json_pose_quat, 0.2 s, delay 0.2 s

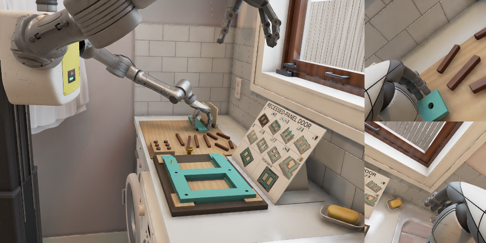R 626 -315 528, 0 0 -100, 99 -11 0, 104, tips 9 -10 133, 25 112 135, 7 113 135, -11 113 131. L 644 540 37, 0 0 -100, -99 -16 0, 50, tips 13 -17 134, 25 -84 136, 6 -84 136, -11 -84 131. Base. Camera 423 -1147 560, 7 96 -28, 100 -6 5
{"right": {"position": [0.626, -0.315, 0.528], "rotation": [0.001, -0.743, -0.669, 0.001], "gripper": 0.104, "thumb": [0.009, -0.010, 0.133], "index": [0.025, 0.112, 0.135], "middle": [0.007, 0.113, 0.135], "ring": [-0.011, 0.113, 0.131]}, "left": {"position": [0.644, 0.540, 0.037], "rotation": [0.000, 0.761, -0.649, 0.001], "gripper": 0.050, "thumb": [0.013, -0.017, 0.134], "index": [0.025, -0.084, 0.136], "middle": [0.006, -0.084, 0.136], "ring": [-0.011, -0.084, 0.131]}, "base": [0.000, 0.000, 0.000]}

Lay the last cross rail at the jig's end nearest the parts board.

{"left": {"position": [0.643, 0.540, 0.030], "rotation": [-0.001, 0.761, -0.649, 0.000], "middle": [0.006, -0.085, 0.136]}}
